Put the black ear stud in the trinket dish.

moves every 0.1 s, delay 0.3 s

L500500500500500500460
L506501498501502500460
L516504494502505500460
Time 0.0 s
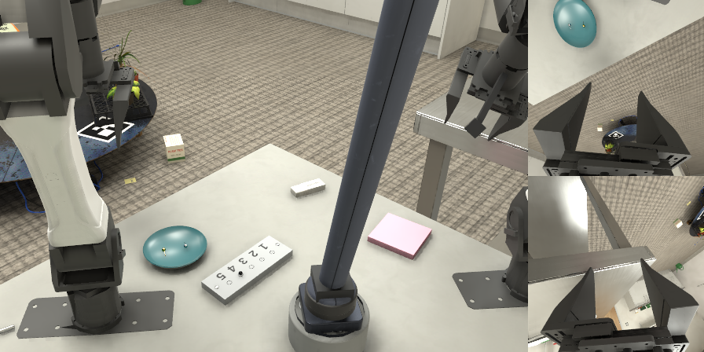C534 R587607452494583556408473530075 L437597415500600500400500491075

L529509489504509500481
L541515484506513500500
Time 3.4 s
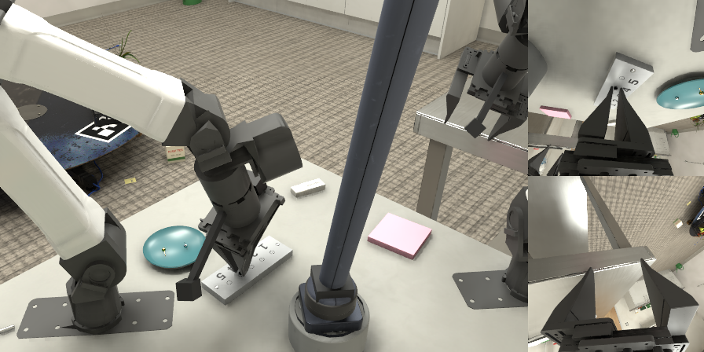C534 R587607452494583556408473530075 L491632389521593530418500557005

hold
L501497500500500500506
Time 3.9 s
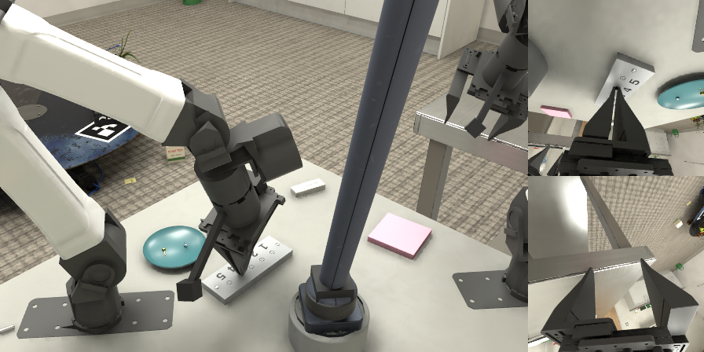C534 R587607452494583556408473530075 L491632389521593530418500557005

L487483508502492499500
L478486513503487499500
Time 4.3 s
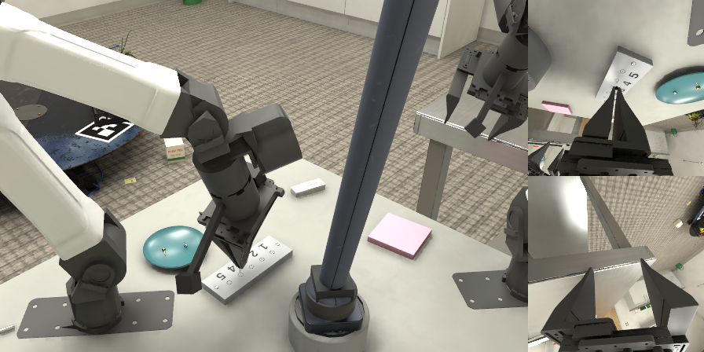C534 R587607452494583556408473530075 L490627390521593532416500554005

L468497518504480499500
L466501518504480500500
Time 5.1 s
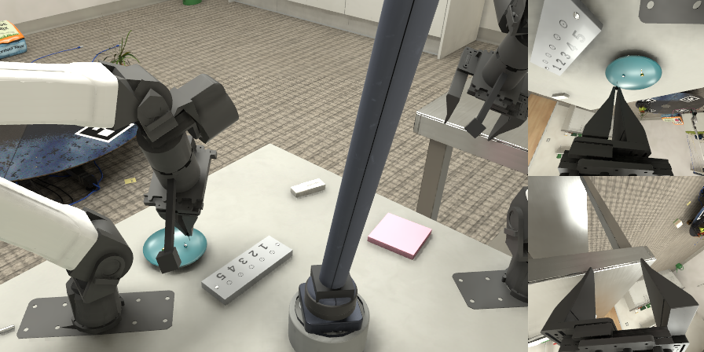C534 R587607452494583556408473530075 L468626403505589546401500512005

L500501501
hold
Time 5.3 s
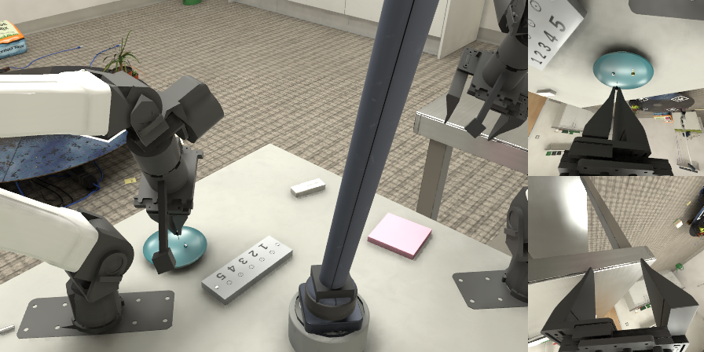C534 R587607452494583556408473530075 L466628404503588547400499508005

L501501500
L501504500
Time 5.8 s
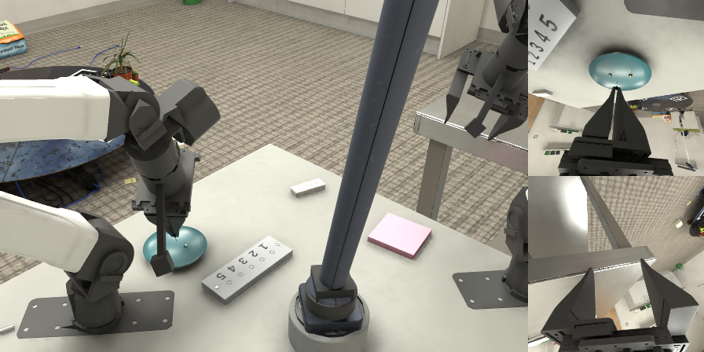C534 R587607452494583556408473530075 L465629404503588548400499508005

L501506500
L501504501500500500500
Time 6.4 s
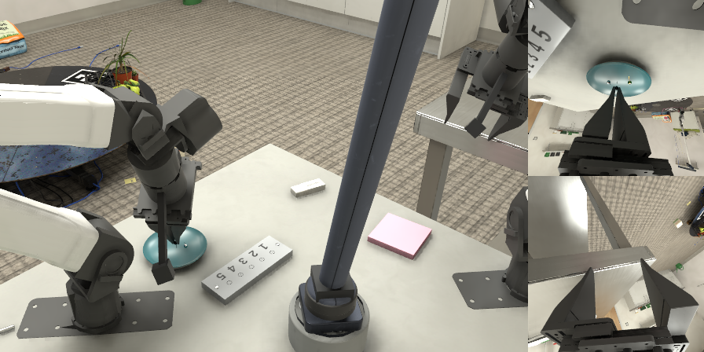C534 R587607452494583556408473530075 L465632404502588547400498508005

hold
hold
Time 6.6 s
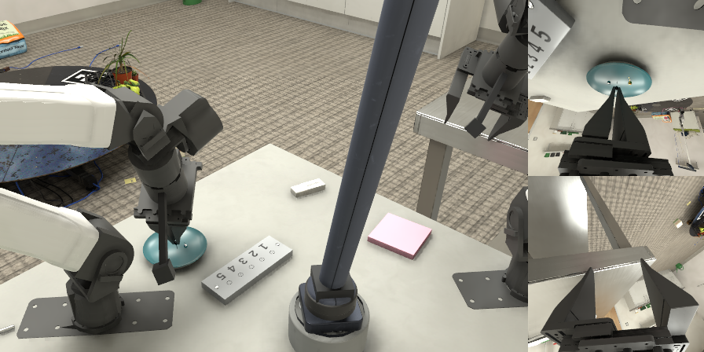C534 R587607452494583556408473530075 L465632404502588547400498508005

L501500501
L501499501
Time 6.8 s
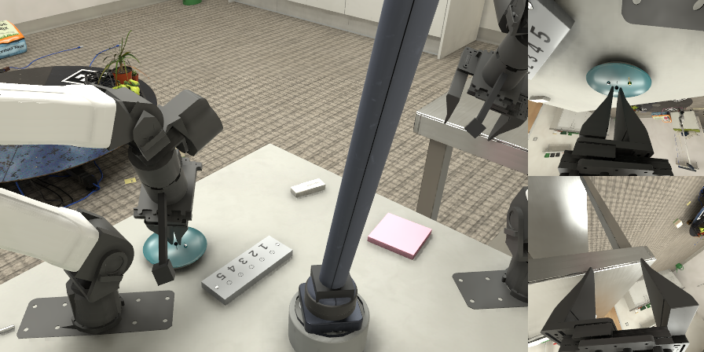C534 R587607452494583556408473530075 L465632404502588547400498508020

L500493500
L500484499
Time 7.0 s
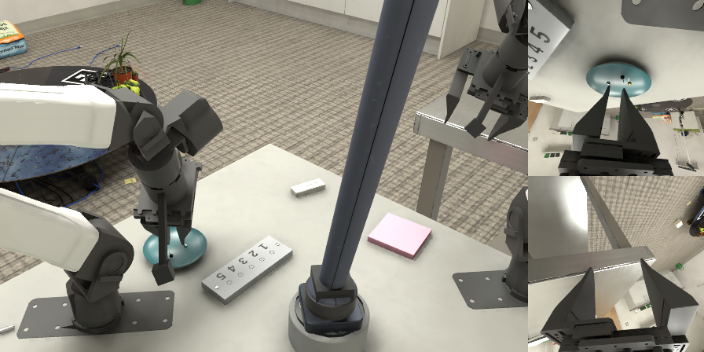C534 R587607452494583556408473530075 L465632404502588547400498508020

L500473496
L499465493
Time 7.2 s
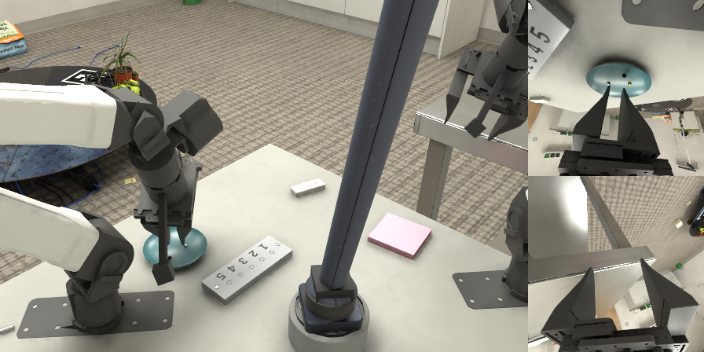C534 R587607452494583556408473530075 L465631404502588547400498508020

L498462489
L498464487
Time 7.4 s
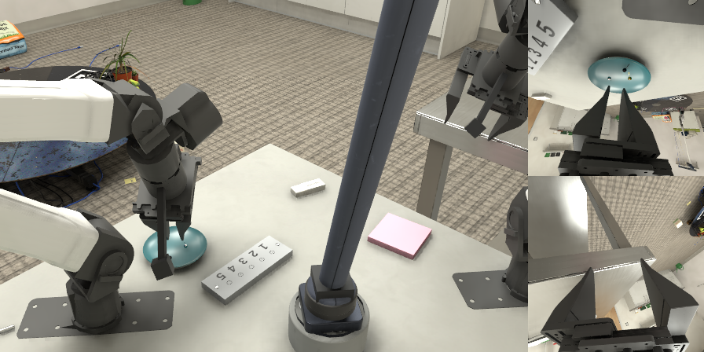C534 R587607452494583556408473530075 L465627404502588547400498508020

L498471488
L498479490
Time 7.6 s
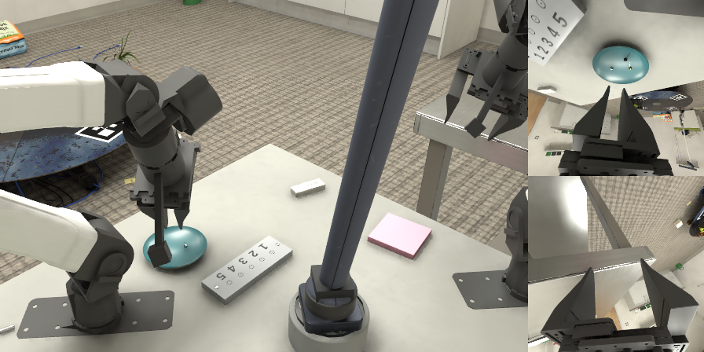C534 R587607452494583556408473530075 L465619402503588547400498509020

L499488494
L499495498
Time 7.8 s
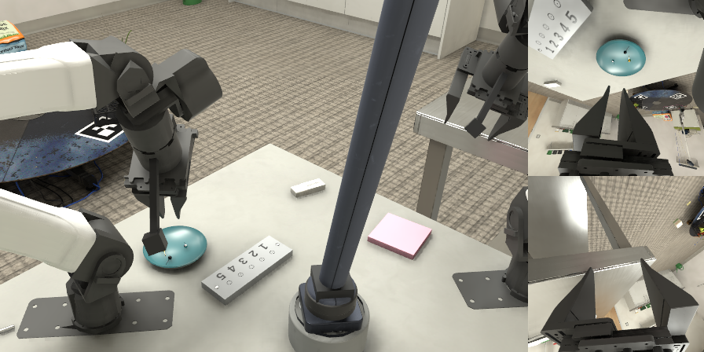C534 R587607452494583556408473530075 L465614400503588547400498509020

hold
hold
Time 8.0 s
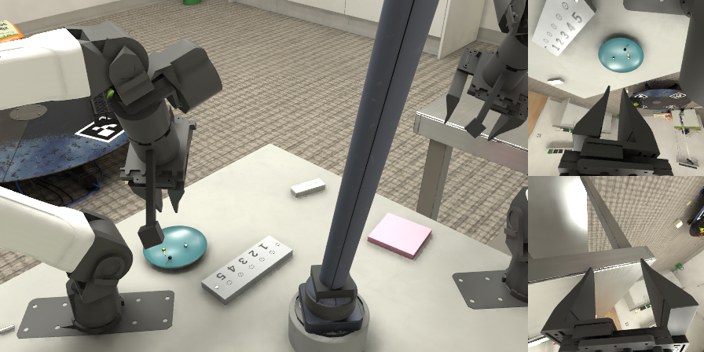C534 R587607452494583556408473530075 L465611398502588547400498509020

hold
hold
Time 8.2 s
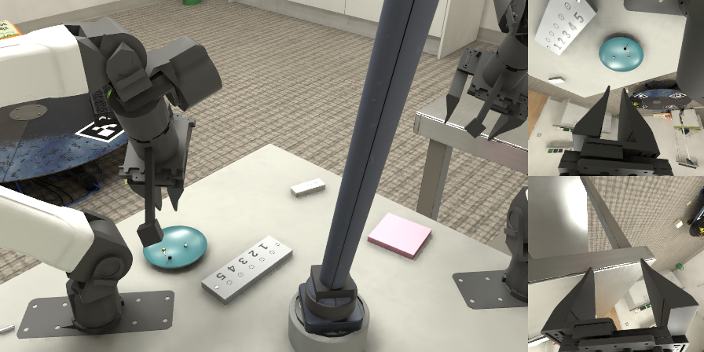C534 R587607452494583556408473530075 L465611398502588547400498509020

hold
hold
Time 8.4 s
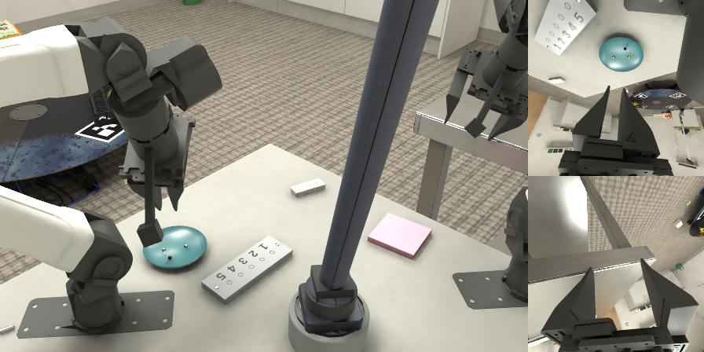C534 R587607452494583556408473530075 L465611398502588547400498509020

hold
hold
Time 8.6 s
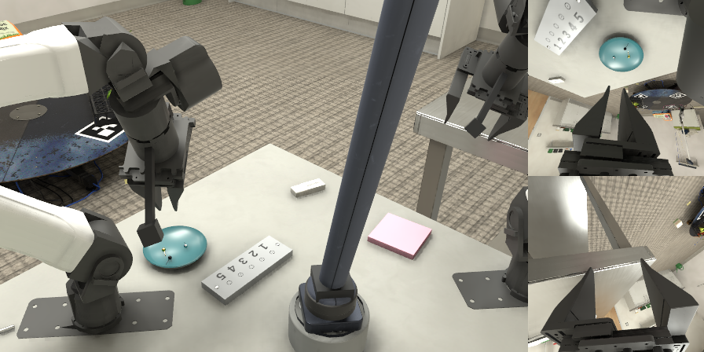C534 R587607452494583556408473530075 L465611398502588547400498509020

hold
hold
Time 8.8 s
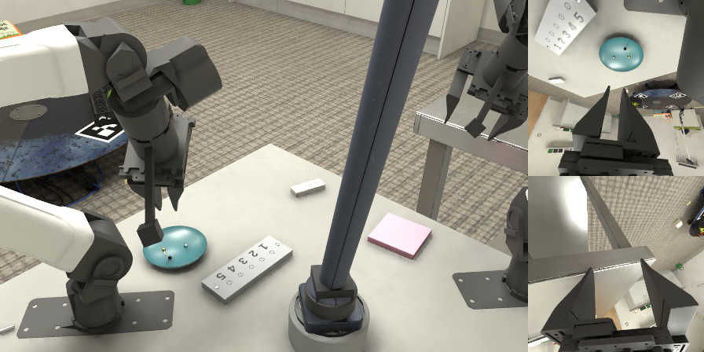C534 R587607452494583556408473530075 L465611398502588547400498509020

done
